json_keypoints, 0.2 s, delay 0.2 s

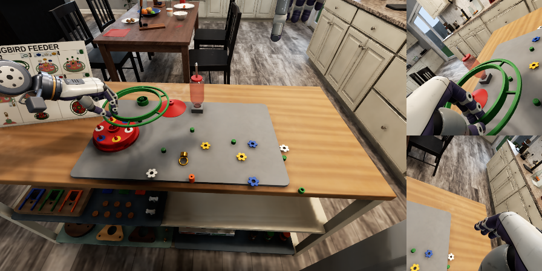R 500 -120 443, 0 0 -100, 91 -42 0, 96, tips 15 -12 123, 21 106 124, 4 106 125, -13 107 122, -28 104 102. L 563 298 185, 20 -22 -96, -64 71 -29, 1, tips 16 -38 124, 24 -54 126, 7 -54 125, -10 -43 56, -22 -41 51. Base. Head 2 46. Camera 130 3 543, 69 3 -72, 4 -100 0
{"right": {"points": [500.1, -120.0, 563.5, 447.4, -95.7, 443.5, 552.7, -144.3, 443.5], "thumb": [14.9, -12.0, 123.1], "index": [21.1, 105.7, 124.2], "middle": [4.0, 106.3, 125.3], "ring": [-12.5, 106.7, 121.6], "little": [-28.1, 104.4, 102.2]}, "left": {"points": [539.3, 324.8, 299.4, 556.1, 306.0, 181.6, 569.7, 291.0, 187.9], "thumb": [15.6, -37.5, 124.1], "index": [23.7, -53.6, 125.7], "middle": [7.1, -53.8, 125.1], "ring": [-9.9, -42.7, 55.7], "little": [-21.8, -41.4, 50.9]}, "base": [0.0, 0.0, 0.000], "head": [0.042, 0.806]}

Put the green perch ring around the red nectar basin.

{"right": {"points": [499.9, -119.7, 563.7, 447.2, -95.5, 443.6, 552.5, -144.1, 443.7]}, "left": {"points": [511.1, 389.7, 229.3, 528.1, 369.2, 111.8, 540.4, 354.7, 117.9], "thumb": [18.8, -55.4, 117.1], "index": [21.1, -43.3, 121.6], "middle": [5.8, -45.1, 120.4], "ring": [-10.0, -43.0, 55.6], "little": [-21.4, -41.4, 50.9]}, "base": [-0.1, 0.0, 0.000]}
